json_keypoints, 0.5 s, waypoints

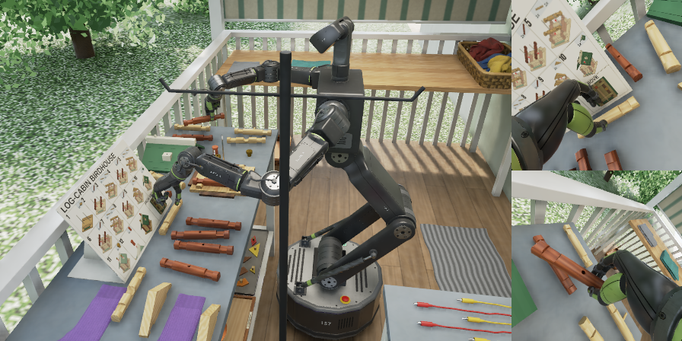R 603 -217 119, 0 0 -100, 50 -86 0, 18, tips 15 30 124, 24 63 125, 7 63 125, -10 43 56, -22 42 51. L 596 398 68, 0 1 -100, -100 1 0, 36, tips 15 -21 124, 23 -73 125, 6 -72 126, -10 -40 66, -22 -39 59. Base. Camera 60 1535 942, 16 -83 -53, -98 -17 -3
{"right": {"points": [602.5, -216.9, 239.2, 593.3, -200.5, 119.2, 612.5, -233.4, 119.3], "thumb": [15.5, 30.3, 123.6], "index": [23.5, 63.4, 125.4], "middle": [7.0, 63.3, 124.9], "ring": [-10.0, 43.3, 55.7], "little": [-21.7, 41.7, 51.0]}, "left": {"points": [595.9, 396.9, 188.2, 567.5, 397.8, 68.3, 623.8, 397.3, 68.2], "thumb": [15.4, -21.1, 124.5], "index": [23.3, -72.6, 125.2], "middle": [6.2, -72.1, 125.7], "ring": [-9.8, -40.2, 65.7], "little": [-21.7, -39.4, 59.0]}, "base": [0.0, 0.0, 0.000]}

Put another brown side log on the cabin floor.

{"right": {"points": [588.4, -175.3, 256.8, 578.9, -167.5, 136.9, 597.7, -181.1, 136.7], "thumb": [18.3, 58.8, 112.1], "index": [21.8, 48.3, 119.3], "middle": [5.3, 49.7, 118.7], "ring": [-10.0, 43.0, 55.7], "little": [-21.3, 41.4, 51.3]}, "left": {"points": [595.8, 396.7, 188.4, 567.5, 397.7, 68.5, 623.7, 397.1, 68.4], "thumb": [15.5, -20.4, 123.9], "middle": [6.2, -72.0, 125.7], "ring": [-9.7, -40.1, 65.4], "little": [-21.5, -39.4, 59.1]}, "base": [0.0, 0.1, 0.000]}
